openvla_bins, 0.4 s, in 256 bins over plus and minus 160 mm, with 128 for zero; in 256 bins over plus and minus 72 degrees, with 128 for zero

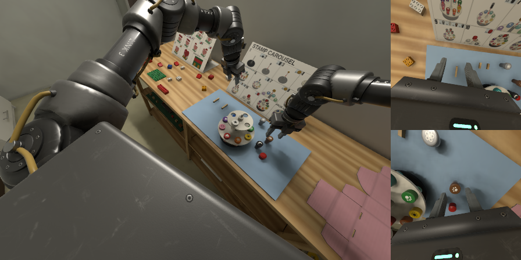R 363 23 600, 0 56 83, 98 15 -10, 44. L 203 -270 696, 31 34 89, 57 68 -46, 45. Camera 596, 0 -56 -83

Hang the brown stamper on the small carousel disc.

127 137 142 128 128 128 102 128 128 128 128 128 128 104
